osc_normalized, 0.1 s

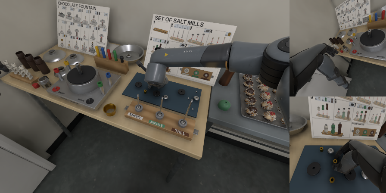R 649 -43 886, 25 33 -91, 66 -75 -9, 8, tips 17 29 124, 25 63 125, 6 44 75, -13 40 66. L 443 452 1107, 1 1 -100, -88 -47 -1, 96, tips 17 13 122, 29 -106 123, 6 -107 125, -18 -107 121. Base. Head 0 49. Camera 128 0 1391, 66 0 -75, 0 -100 0

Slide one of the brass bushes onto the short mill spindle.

[0.000, 0.000, 0.000, 0.000, 0.000, 0.000, 0.97, 0.000, 0.012, 0.001, -0.001, -0.007, 0.001, 0.000, 0.000, 0.000, 0.000, 0.000, 0.000, 0.000, 0.000, 0.000, 0.000, 0.000, 0.000, -1.00, 0.000, 0.000, 0.000, 0.000, 0.000, 0.000, 0.000, 0.000, 0.000, 0.000, 0.000, 0.000, 0.000, 0.000, 0.000, 0.000, 0.000]
